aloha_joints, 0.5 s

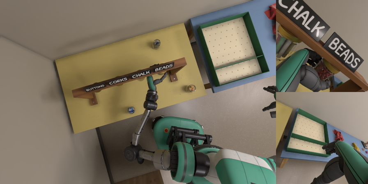R joints 86 63 -42 126 -106 103 -128, 446 -220 352, 0 0 -100, 100 0 0, 96, tips 15 -12 123, 21 106 124, 4 106 125, -13 107 122, -28 104 102. L joints -13 51 27 128 31 -32 110, 540 360 288, 78 -61 -17, -62 -79 -1, 52, tips 15 -14 124, 21 -81 126, 4 -82 125, -13 -82 122, -28 -80 109. Torso joints 218. Base. Camera 327 463 1247, 7 2 -100, 14 -99 -1
[-0.220, 0.889, 0.468, 2.232, 0.548, -0.561, 1.928, 0.54, 0.015, -0.014, 0.124, 0.021, -0.081, 0.126, 0.004, -0.082, 0.125, -0.013, -0.082, 0.122, -0.028, -0.080, 0.109, 1.506, 1.096, -0.729, 2.200, -1.845, 1.804, -2.229, 1.00, 0.015, -0.012, 0.123, 0.021, 0.106, 0.124, 0.004, 0.106, 0.125, -0.013, 0.107, 0.122, -0.028, 0.104, 0.102, 0.218, 0.000, 0.000, 0.000]

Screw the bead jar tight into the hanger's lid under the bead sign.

[-0.061, 0.691, 0.326, 2.325, 0.166, -0.835, 2.054, 0.35, 0.016, -0.035, 0.121, 0.020, -0.068, 0.124, 0.004, -0.071, 0.123, -0.013, -0.078, 0.121, -0.027, -0.076, 0.109, 1.504, 1.096, -0.730, 2.201, -1.846, 1.803, -2.229, 1.00, 0.015, -0.012, 0.123, 0.021, 0.106, 0.124, 0.004, 0.106, 0.125, -0.013, 0.107, 0.122, -0.028, 0.104, 0.102, 0.218, 0.000, 0.000, 0.000]
